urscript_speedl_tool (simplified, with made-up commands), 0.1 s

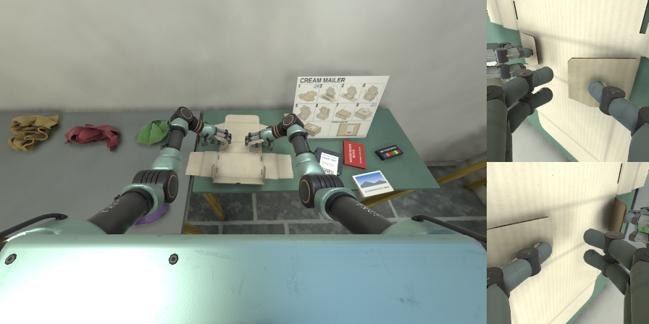R 38 669 491, -71 69 9, -70 -71 -6, 31, tips 0 -25 145, 12 23 146, -12 23 147. L -88 652 494, 69 72 5, -72 68 10, 34, tips 0 29 144, 12 -22 147, -12 -23 146. Base. Head 0 60. Camera 711, 0 87 50, 100 0 0

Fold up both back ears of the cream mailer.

right: speedl(in_tool([0.000, 0.000, 0.000, 0.00, 0.00, 0.00]), a=5)
right: rq_move(186)
right: set_thumb([0.000, 0.000, 0.000])
right: set_index([0.000, 0.000, 0.000])
right: set_middle([0.000, 0.000, 0.000])
left: speedl(in_tool([0.006, 0.013, 0.076, 0.08, 0.00, -0.01]), a=5)
left: rq_move(182)
left: set_thumb([0.000, 0.001, 0.010])
left: set_index([0.000, 0.000, 0.000])
left: set_middle([0.000, 0.000, 0.000])
set_base([0.000, 0.000, 0.00])
set_head([0.00, 0.00])
